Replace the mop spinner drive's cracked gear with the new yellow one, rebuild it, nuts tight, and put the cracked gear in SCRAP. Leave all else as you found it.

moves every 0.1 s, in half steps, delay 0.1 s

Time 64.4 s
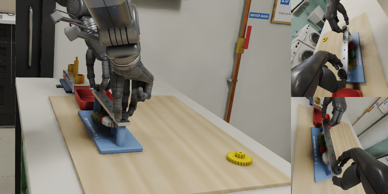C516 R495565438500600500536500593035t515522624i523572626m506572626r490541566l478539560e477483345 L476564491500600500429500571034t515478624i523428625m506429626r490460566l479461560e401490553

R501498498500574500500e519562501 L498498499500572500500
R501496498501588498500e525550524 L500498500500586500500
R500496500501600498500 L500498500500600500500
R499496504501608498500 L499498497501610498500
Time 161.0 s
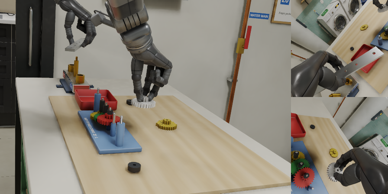C516 R505559457500600500563499578009t515533624i524557625m506557625r490541558l478541552e484486362 L452544540500600500400500499022t515473624i524436625m506435625r490457556l478458551e352501561

R436514471
R462526481
R484524492r500501499
hold
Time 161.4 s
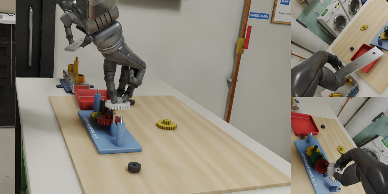C516 R491561451501600501561499579009t515533624i524557625m506557625r490542557l478542552e483487356 L452544540500600500400500499022t515473624i524436625m506435625r490457556l478458551e353501561

hold
R499498497
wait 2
R499500497 Lt503478493i498511497m500509496
R498504495503500499500
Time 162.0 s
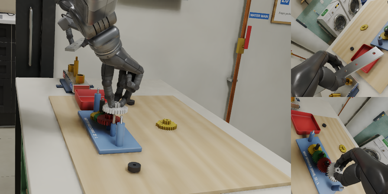C516 R491563451500600500561500579009t515533624i524557625m506557625r490543556l478542552e483488357 L452544540500600500400500499022t515473624i524436625m506435625r490457556l478458551e352501561

R498506495
R500508496502500501500
R499508497
R499510497
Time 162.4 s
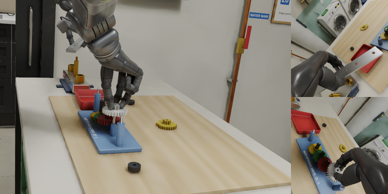C516 R490564451500600501561499579009t515533624i524557625m506557625r490543556l478542552e483489356 L452544540500600500400500499023t516473624i524435626m506435625r490457556l478458551e352501561

hold
hold
hold
R499510497
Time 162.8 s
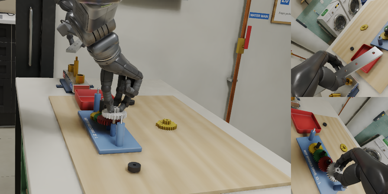C516 R490566451500600502561499579009t515533624i524557625m506557625r490543556l478542552e483490356 L452544540500600500400500499023t516473624i524435626m506435625r490457556l478458551e352501561

R499522497
R499526497
R501518498
R501510498
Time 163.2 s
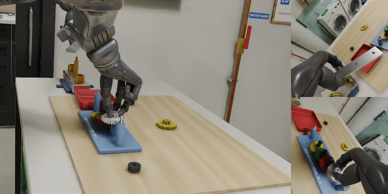C516 R490569451500600501561499579009t515533624i524557625m506557625r490543556l478542552e484493357 L452544540500600500400500499023t516473624i524435626m506435625r490457556l478458551e352501561

R499502497
hold
hold
hold
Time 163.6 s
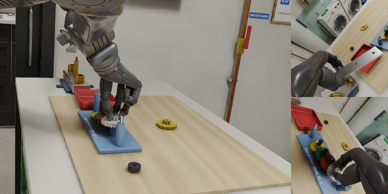C516 R490571451500600502561499579009t515533624i524557626m506557625r490543556l478542552e485494357 L452544540500600500400500499023t516473624i524435626m506435625r490457556l478458551e353501561

Rt501508498i499495499m500496499
Rt500499500i500499500m500499500
Ri500501500m500501500
Rt500499500i500502500m500502500
Rt500499500i500503500m500502500
R499496497t500497500i500503500m500503500
R501482498t500491500i500511500m500511500r500500503l500499502e497486497
R502464494t500486500i499515499m500516499r500499504l500500503e491470495 L502498494
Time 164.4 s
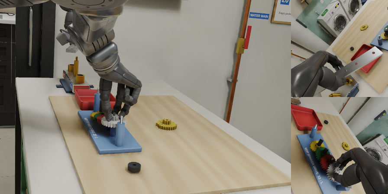C516 R490570451500600501561499579016t515529624i525561626m506560626r490543556l478542552e484494357 L452544540500600500400500499023t516473624i524435626m506435625r490457556l478458551e352501561

R509450476t500483500i499518500m500518500r500497504l500499504 L507500481500498500500
R516448453t500486500i499515500m501515500r500498505 L514502465500496500500
R527460425500502500500t500492500i500509500r500500504l501498504 L525506439500492500500
R532480410r500500504 L537508420500490500500
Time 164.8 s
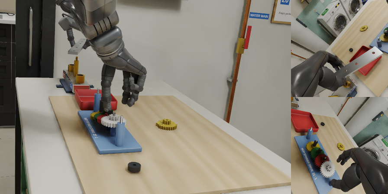C516 R493561445500600502561498579054t515512624i524581626m506581625r490540562l478540556e481488351 L454545536500600500400500497023t516473624i524435626m506435625r490457556l478458551e355499561

R536492400497502501500l501499503e457506411 L544512408500488500500
R537498403497502501500r500500502 L545512404501488498500
R536500407e452534418 L543514405501488498500e607452479
R531504413498502499500r500500501e454540425 L543514405500488500500
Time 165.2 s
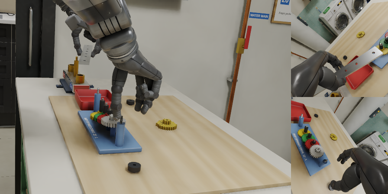C516 R500559425500600501563500578058t515510624i524583625m507583625r490540565l479539559e473489333 L463548517500600500401500489023t516473624i524435626m506435625r490457556l478458551e372491560

R523508434 L542512407500486500500
R514512458 L544512408500486500500
R507508481 L544512408498486499500e614474443
L544514408498488499500
